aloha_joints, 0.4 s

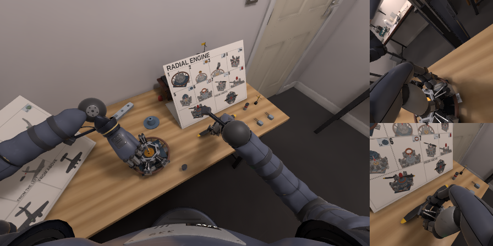R joints 15 26 -38 127 0 -94 83, 471 -123 90, 17 31 -93, 84 -54 -2, 19, tips 15 29 124, 23 63 125, 6 64 125, -10 43 56, -22 42 51. L joints 37 57 -52 116 100 -85 -94, 346 191 86, 10 -12 -99, 76 65 0, 29, tips 15 -25 124, 24 -68 125, 6 -69 126, -10 -41 66, -22 -39 60. Torso joints 743. Base. Head 0 54. Camera 123 0 624, 58 0 -81, 0 -100 0
[0.650, 0.993, -0.914, 2.016, 1.740, -1.484, -1.647, 0.30, 0.015, -0.025, 0.124, 0.024, -0.068, 0.125, 0.006, -0.069, 0.126, -0.010, -0.041, 0.066, -0.022, -0.039, 0.060, 0.265, 0.449, -0.661, 2.210, -0.006, -1.646, 1.440, 0.20, 0.015, 0.029, 0.124, 0.023, 0.063, 0.125, 0.006, 0.064, 0.125, -0.010, 0.043, 0.056, -0.022, 0.042, 0.051, 0.743, 0.000, 0.000, 0.000, 0.000, 0.950]

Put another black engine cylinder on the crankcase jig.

[0.649, 0.993, -0.914, 2.015, 1.739, -1.483, -1.650, 0.30, 0.015, -0.025, 0.124, 0.024, -0.069, 0.125, 0.006, -0.068, 0.126, -0.010, -0.041, 0.065, -0.021, -0.039, 0.059, 0.356, 0.357, -0.818, 2.199, 0.143, -1.553, 1.233, 0.05, 0.018, 0.057, 0.113, 0.021, 0.048, 0.120, 0.005, 0.051, 0.120, -0.010, 0.043, 0.055, -0.022, 0.042, 0.051, 0.744, 0.000, 0.000, 0.000, 0.002, 0.951]
